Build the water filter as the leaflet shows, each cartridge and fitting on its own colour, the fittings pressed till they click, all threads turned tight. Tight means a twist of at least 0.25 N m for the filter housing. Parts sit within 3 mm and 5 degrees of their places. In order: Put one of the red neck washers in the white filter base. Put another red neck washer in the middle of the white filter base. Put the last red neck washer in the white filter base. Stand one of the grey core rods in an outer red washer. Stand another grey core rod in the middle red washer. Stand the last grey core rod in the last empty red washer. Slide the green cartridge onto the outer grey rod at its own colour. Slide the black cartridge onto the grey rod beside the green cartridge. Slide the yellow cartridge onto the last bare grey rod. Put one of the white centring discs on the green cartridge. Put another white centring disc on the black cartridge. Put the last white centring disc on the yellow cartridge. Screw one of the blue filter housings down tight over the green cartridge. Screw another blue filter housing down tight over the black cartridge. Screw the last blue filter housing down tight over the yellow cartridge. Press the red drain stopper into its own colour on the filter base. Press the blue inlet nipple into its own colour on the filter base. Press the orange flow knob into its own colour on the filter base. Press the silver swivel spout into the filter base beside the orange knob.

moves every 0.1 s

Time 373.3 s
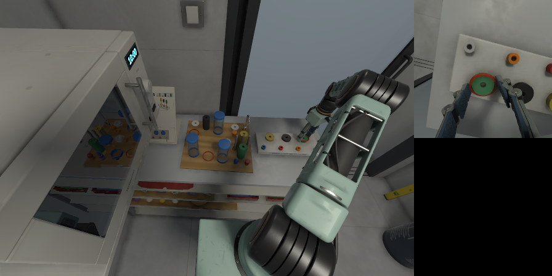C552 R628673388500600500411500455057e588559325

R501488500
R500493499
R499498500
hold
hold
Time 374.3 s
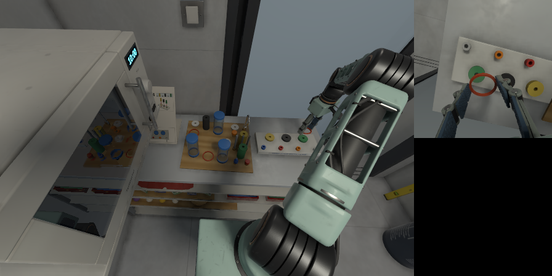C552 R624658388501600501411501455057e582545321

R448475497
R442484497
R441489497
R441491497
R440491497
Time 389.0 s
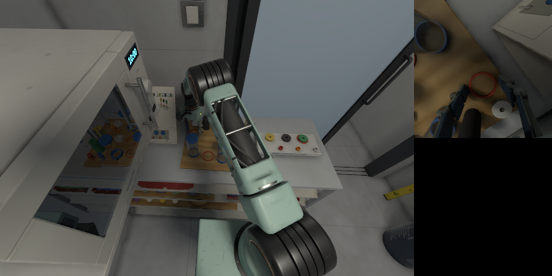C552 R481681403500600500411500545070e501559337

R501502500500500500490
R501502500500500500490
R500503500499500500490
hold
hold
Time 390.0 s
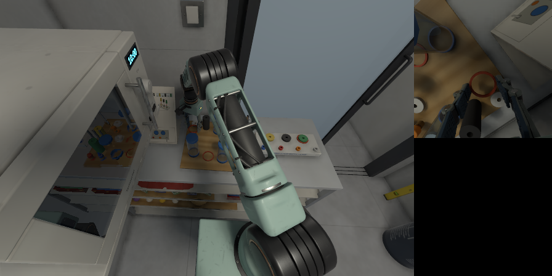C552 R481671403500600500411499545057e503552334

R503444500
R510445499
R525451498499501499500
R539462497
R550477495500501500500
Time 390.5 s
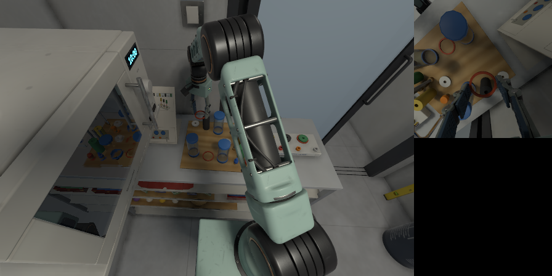C552 R492643402500600500411500546057e510534327

R556490494
R559497494499502500500
R559499494499502500500
R559500494
R559500493500501499500
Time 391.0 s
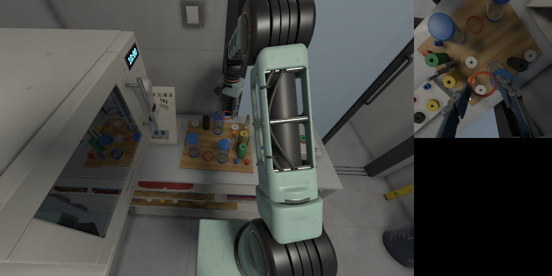C552 R527641398500600500413500548057e525527324

R559500493500502499500
R559499494500502500500
R560499494500502500500
R559500493
R559500493500501499500
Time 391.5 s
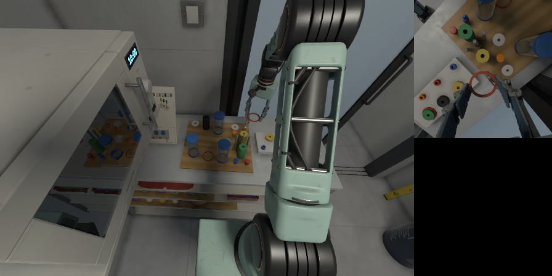C552 R560641394500600500414500551057e540525323

R559500494500502499500
R559500494
R559501493500501500500
R558504493500502500500
R557510494
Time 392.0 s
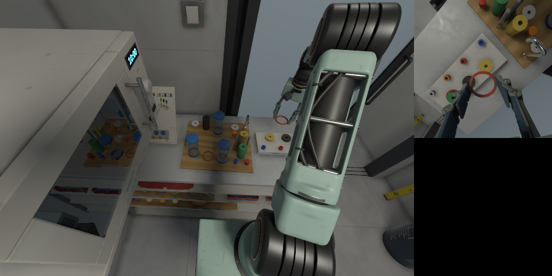C552 R592642390500600500416500554057e555529323

R547524495500501499500
R537539496
R522548498
R509549499
R501542499
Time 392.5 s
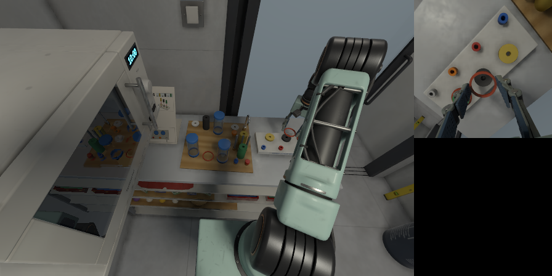C552 R606662389500600499416500554057e567543329

R499531499
R500516500
R500504500
hold
hold
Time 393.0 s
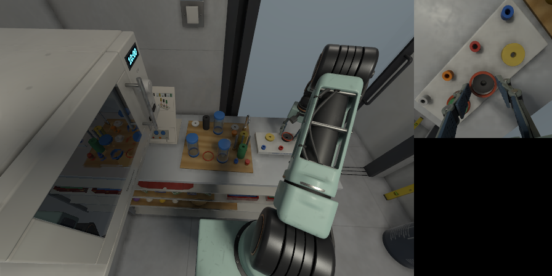C552 R606670389501600500416501554057e568547331

R499500500
hold
R499501500
hold
R500505500
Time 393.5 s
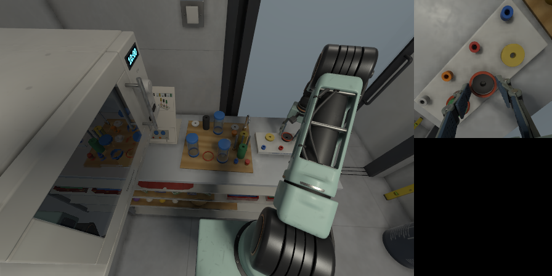C552 R606671389501600500416501554057e568547331

R500508500
R500510500
R500510500
R500508500
hold
hold
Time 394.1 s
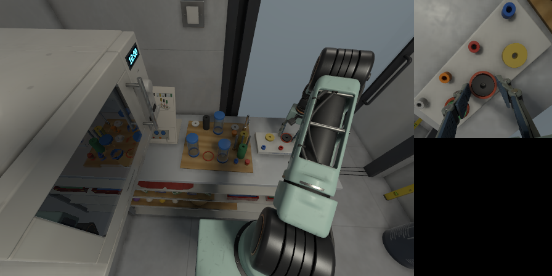C552 R606673389501600500416501554057e569549333

R500498500
R500491500
R500490501
R500495500
hold
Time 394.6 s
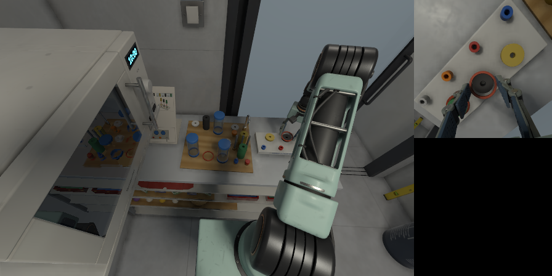C552 R606670389501600500416501554057e568547331

hold
R502500501
R503501502
hold
R502502501
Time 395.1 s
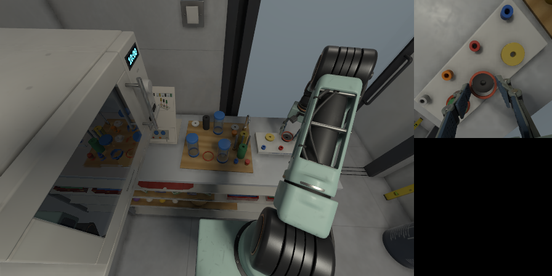C552 R607670389500600499416500554057e569548332

R501505501
R501509501
R501512501
R501512500
R501513499
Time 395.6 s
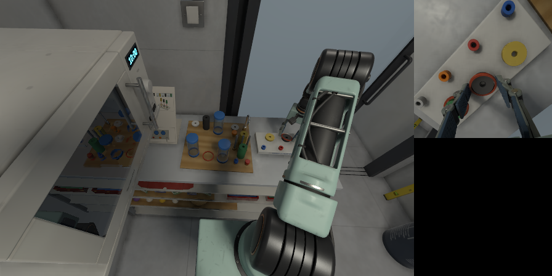C552 R607673390500600500416500554057e569550333

R501516499
hold
R501510499
hold
hold
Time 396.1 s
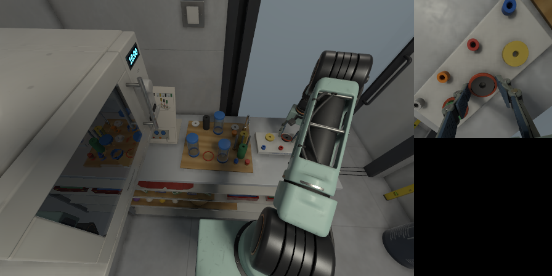C552 R607675390500600500416500554057e570551333

R501505499
R501500499
R501494499
R501490500
R501492500
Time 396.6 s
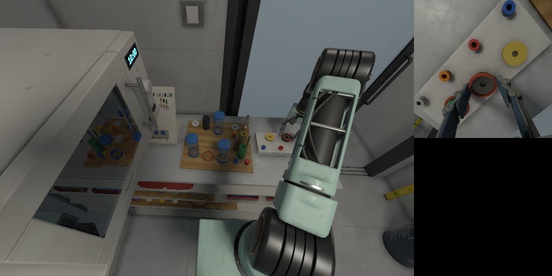C552 R607673389501600500416501554057e569549332

hold
hold
R500488501
R499475501
R498463500
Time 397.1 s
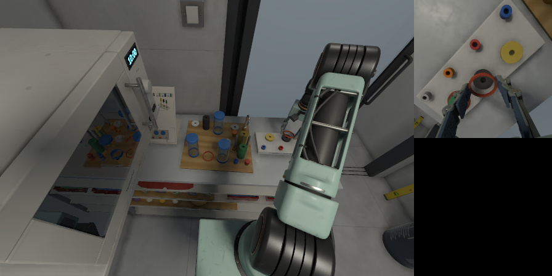C552 R607667389501600500416501554057e568546330

R495455500
R485453499
R473455499
R459468498
R450482498
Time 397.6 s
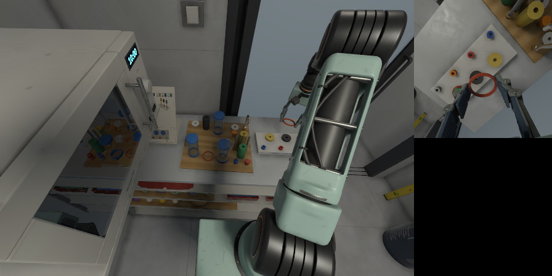C552 R595644389501600501416500554057e558530323

R445492498
R445497497
R444499497
R444499497
R442499497
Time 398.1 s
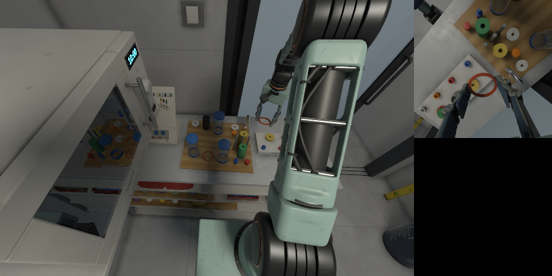C552 R564641387501600500416501554057e542522319

R443500497
R443500497
R444500497
R443499498
R443501497
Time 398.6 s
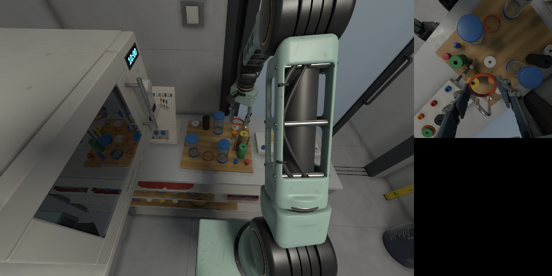C552 R533641386501600500416501554057e528519316

R444508497
R449517497
R461532498
R473545498
R486552499
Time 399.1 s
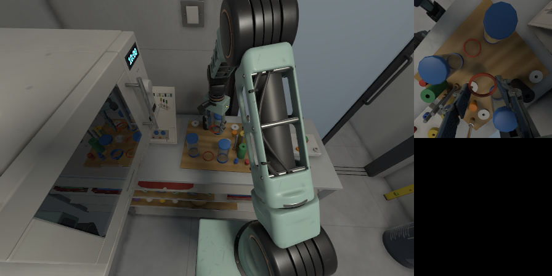C552 R510652385501600500416501554057e516526322

R495554499
R500551500
R501545500
R501533500
R501522499
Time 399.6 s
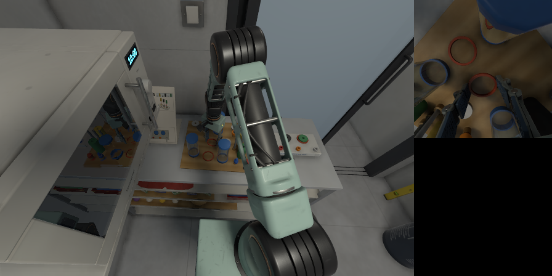C552 R507680384500600500416500554057e514541332

R500511499
hold
hold
R500510499499501500513
hold
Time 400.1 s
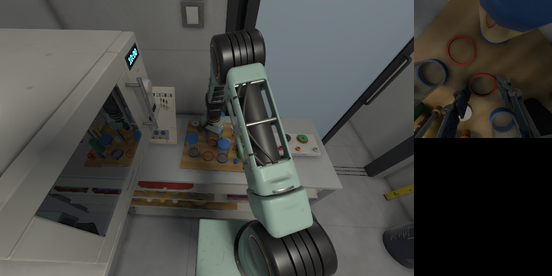C552 R507681385500600500416500554058e514542334

hold
hold
R500504499
R500499498
R499493498
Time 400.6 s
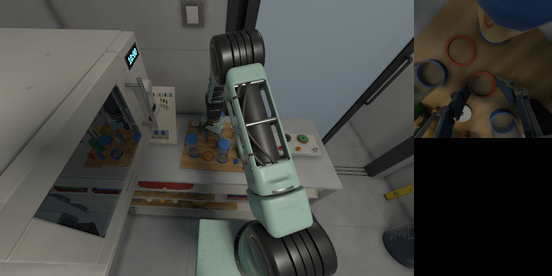C552 R507681384500600500416500555068e514542333

R498488498500500500500
R499488499
hold
R500499500
hold
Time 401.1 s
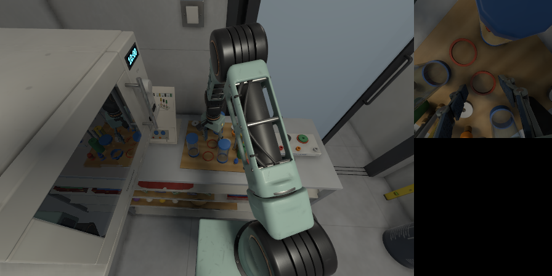C552 R506677384500600500416500555070e513539331

hold
R501507501
R501514501
R501511500
R500504500
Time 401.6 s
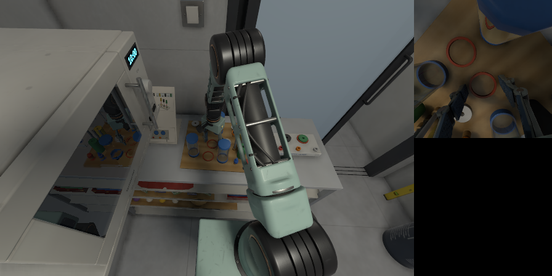C552 R507681384500600500416500555070e514541333

hold
hold
R500501500500500500484
hold
hold
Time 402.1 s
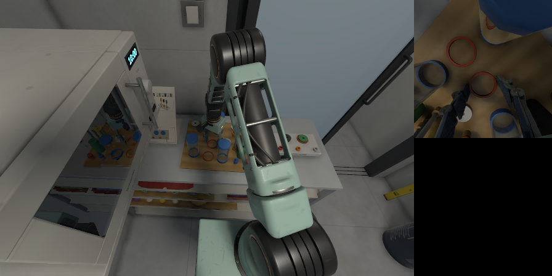C552 R507680384500600500416500554058e514541333

R500502500
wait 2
R500496500500500500496
R500484500
R500468500
R500455500
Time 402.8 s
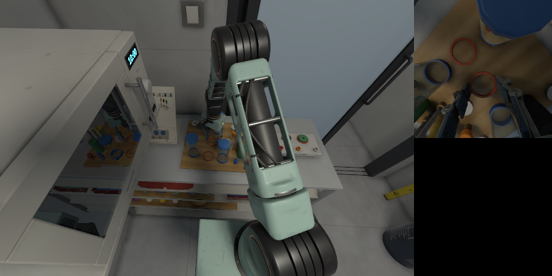C552 R507673384500600501416499554057e514536329

R502447501
R506444501
R516446502
R532456502
R546469503499500500500
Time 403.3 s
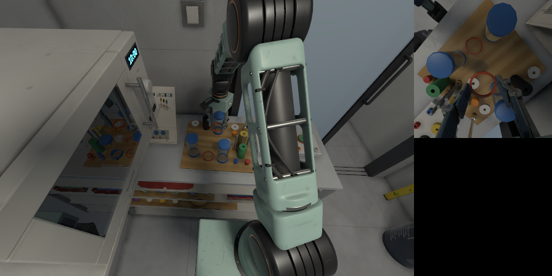C552 R515645385500600501416500554057e520521317

R555485503
R559494504
R559499503
R560500503
R559501503
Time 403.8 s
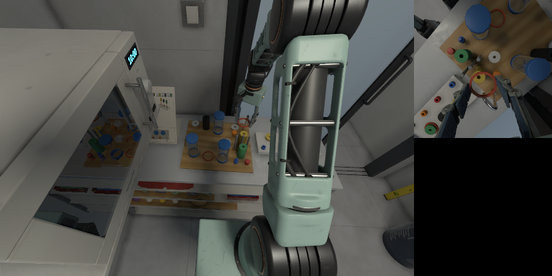C552 R546641386500600500416500554057e535519317

R559500503
R558500503
R559500503
R558500503
R558502503
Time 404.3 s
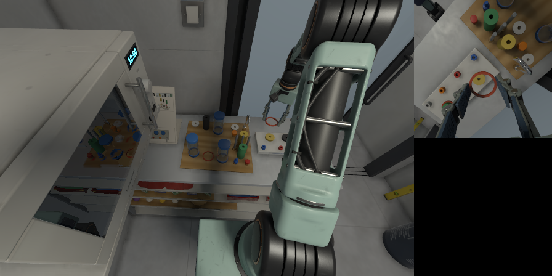C552 R579641387500600500416500554057e550524320

R558506503
R552518503
R545533502
R530544502
R514550501
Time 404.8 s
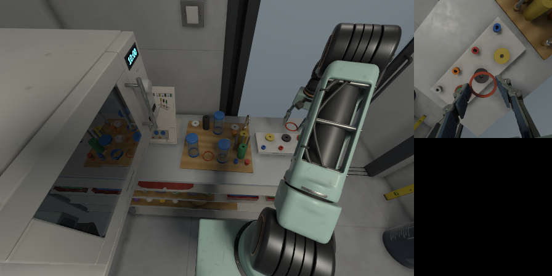C552 R605653389499600499416500555057e565538327

R504547500
R500538500
R499523500
R499511499
hold
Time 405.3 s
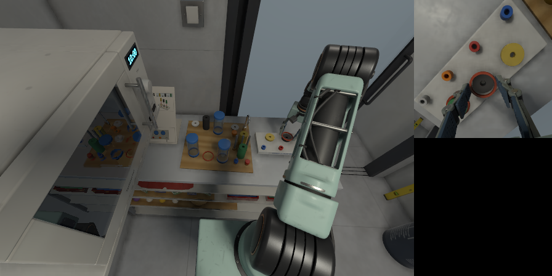C552 R606671389500600500416500555057e568548331

hold
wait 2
R500501500
R500505500
R500508500
R500509500
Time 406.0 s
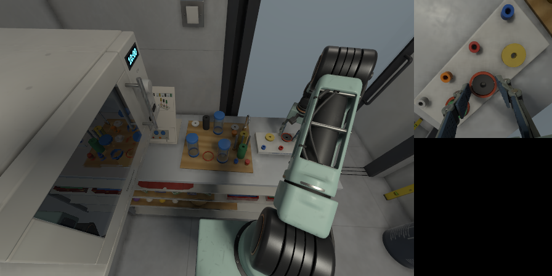C552 R606672389500600500416500555057e569549332

R500509501
hold
hold
hold
hold
R500500500500500500511
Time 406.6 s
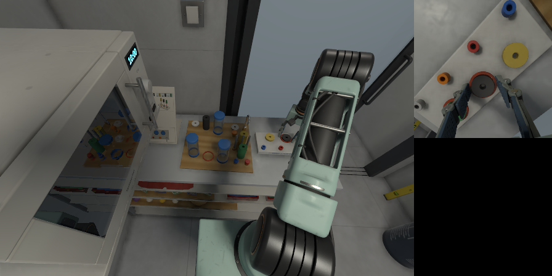C552 R606675389500600500416500555057e569550332

hold
hold
hold
hold
hold
R499494499
